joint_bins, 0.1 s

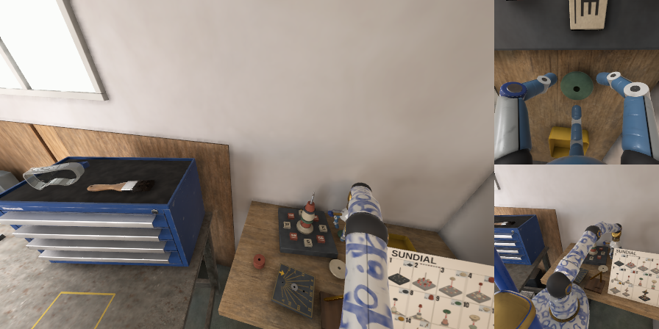R joints 9 67 -15 47 13 70 4, 662 -166 40, -5 -2 -100, 91 -41 -4, 69, tips 0 -42 146, 37 21 147, -37 21 147. Torso joints 575. Base. Camera 28 171 771, 82 19 -53, 23 -97 0

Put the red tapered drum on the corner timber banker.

123 113 128 148 126 124 124 106 128 129 128 128 128 128 128 127 128 128 128 128 128
